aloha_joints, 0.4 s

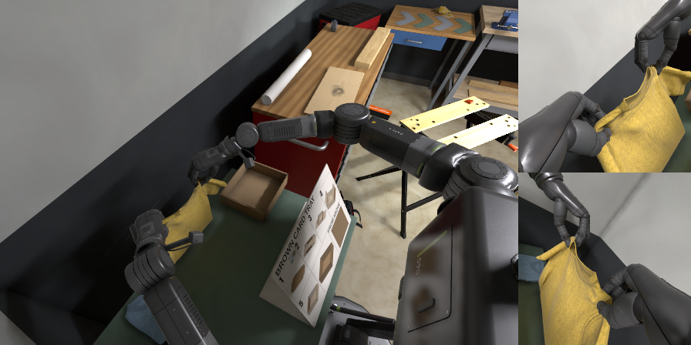R joints 80 32 -87 64 113 -28 -33, 668 -99 1060, 25 32 -91, 64 66 40, 0, tips 16 46 122, 22 58 125, 4 54 123, -13 53 122, -27 55 109. L joints 53 17 -31 72 52 -52 -10, 670 78 1061, 29 -29 -91, -77 49 -41, 0, tips 15 -47 121, 20 -59 125, 4 -57 124, -12 -54 122, -27 -56 109. Torso joints 394. Base. Camera 260 246 1689, 31 -57 -76, -89 -46 -2
[0.919, 0.293, -0.547, 1.249, 0.902, -0.911, -0.169, 0.00, 0.015, -0.047, 0.121, 0.020, -0.059, 0.125, 0.004, -0.057, 0.124, -0.012, -0.054, 0.122, -0.027, -0.056, 0.109, 1.400, 0.554, -1.511, 1.113, 1.978, -0.491, -0.571, 0.00, 0.016, 0.046, 0.122, 0.022, 0.058, 0.125, 0.004, 0.054, 0.123, -0.013, 0.053, 0.122, -0.027, 0.055, 0.109, 0.394, 0.000, 0.000, 0.000]

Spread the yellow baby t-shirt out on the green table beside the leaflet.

[0.917, 0.291, -0.550, 1.263, 0.890, -0.915, -0.155, 0.00, 0.018, -0.064, 0.112, 0.020, -0.044, 0.119, 0.004, -0.053, 0.122, -0.012, -0.054, 0.122, -0.027, -0.056, 0.109, 1.400, 0.569, -1.510, 1.128, 1.978, -0.489, -0.571, 0.00, 0.019, 0.065, 0.113, 0.020, 0.043, 0.119, 0.004, 0.051, 0.122, -0.013, 0.053, 0.122, -0.027, 0.055, 0.109, 0.394, 0.001, 0.002, 0.000]
